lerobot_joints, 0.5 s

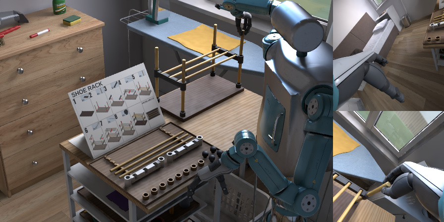R joints 85 128 -79 96 60 -112 111, 17 -730 329, -5 -1 -100, -87 -49 4, 8, tips 15 34 124, 24 58 126, 7 56 126. L joints 22 28 3 128 28 -106 15, 444 311 234, 0 0 -100, -100 0 0, 96, tips 15 12 123, 21 -106 124, 4 -106 125. Torso joints 389. Base. Camera 811 1601 1362, -15 -84 -52, -98 17 0
{"right_j1.pos": 85.1, "right_j2.pos": 127.6, "right_j3.pos": -78.9, "right_j4.pos": 96.0, "right_j5.pos": 59.8, "right_j6.pos": -111.9, "right_j7.pos": 111.4, "right_grip.pos": 8, "right_thumb_x.pos": 15.2, "right_thumb_y.pos": 34.1, "right_thumb_z.pos": 123.6, "right_index_x.pos": 23.6, "right_index_y.pos": 58.0, "right_index_z.pos": 125.5, "right_middle_x.pos": 6.9, "right_middle_y.pos": 56.0, "right_middle_z.pos": 125.5, "left_j1.pos": 22.2, "left_j2.pos": 27.8, "left_j3.pos": 3.1, "left_j4.pos": 127.5, "left_j5.pos": 28.5, "left_j6.pos": -105.9, "left_j7.pos": 14.8, "left_grip.pos": 100, "left_thumb_x.pos": 15.2, "left_thumb_y.pos": 12.0, "left_thumb_z.pos": 123.1, "left_index_x.pos": 21.2, "left_index_y.pos": -105.7, "left_index_z.pos": 124.2, "left_middle_x.pos": 4.1, "left_middle_y.pos": -106.2, "left_middle_z.pos": 125.3, "t1.pos": 389.3, "forward.pos": 0.0, "left.pos": 0.0, "turn_left.pos": 0.0}

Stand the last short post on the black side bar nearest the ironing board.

{"right_j1.pos": 83.1, "right_j2.pos": 127.6, "right_j3.pos": -81.1, "right_j4.pos": 96.6, "right_j5.pos": 61.0, "right_j6.pos": -109.5, "right_j7.pos": 113.8, "right_grip.pos": 0, "right_thumb_x.pos": 16.1, "right_thumb_y.pos": 42.4, "right_thumb_z.pos": 121.4, "right_index_x.pos": 22.6, "right_index_y.pos": 51.7, "right_index_z.pos": 123.2, "right_middle_x.pos": 6.8, "right_middle_y.pos": 53.6, "right_middle_z.pos": 124.7, "left_j1.pos": 22.2, "left_j2.pos": 27.8, "left_j3.pos": 3.1, "left_j4.pos": 127.5, "left_j5.pos": 28.5, "left_j6.pos": -105.9, "left_j7.pos": 14.8, "left_grip.pos": 100, "left_thumb_x.pos": 15.2, "left_thumb_y.pos": 12.0, "left_thumb_z.pos": 123.1, "left_index_x.pos": 21.2, "left_index_y.pos": -105.7, "left_index_z.pos": 124.2, "left_middle_x.pos": 4.1, "left_middle_y.pos": -106.2, "left_middle_z.pos": 125.3, "t1.pos": 389.2, "forward.pos": 0.1, "left.pos": 0.1, "turn_left.pos": 0.0}
